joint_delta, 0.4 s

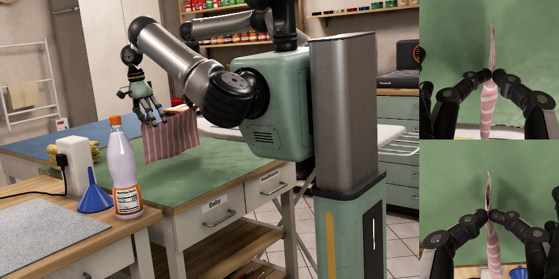R joints 126 20 -129 69 -76 43 -45, 641 -207 1053, 0 8 -100, -100 3 0, 0, tips 0 -10 144, 23 78 145, 0 7 144, -23 78 145. L joints 123 -1 -126 56 -74 50 -37, 644 37 1053, -1 -8 -100, 100 -3 0, 0, tips 0 13 146, 23 -78 145, 0 -4 148, -23 -78 145. Torso joints 665. Base. Camera -626 1034 1347, 67 -70 -24, -73 -67 -10

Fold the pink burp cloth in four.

R491475495468505514484500t500509496i500500500m500489495r500500500 L500511495502498498499500t500485494i500500500m500520490r500500500 B500500500
